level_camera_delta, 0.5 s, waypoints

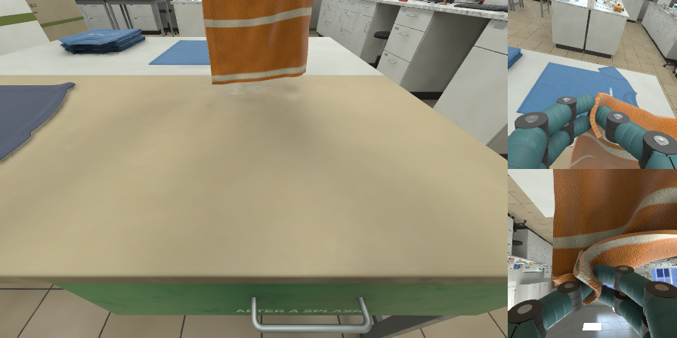R 96 -262 601, 0 43 90, -100 1 -1, 0, tips 0 -7 145, 12 8 145, -12 10 147. L -109 -264 598, 0 42 91, 99 -13 6, 0, tips 0 10 147, 12 -5 148, -12 -8 148. Base. Head 0 43. Camera 439, 0 68 73, 100 0 0

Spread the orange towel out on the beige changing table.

R501505509503501500500t500524486i500483493m500481490 L500504509503500500500t500472484i500522488m500524487 B500500500 E500496
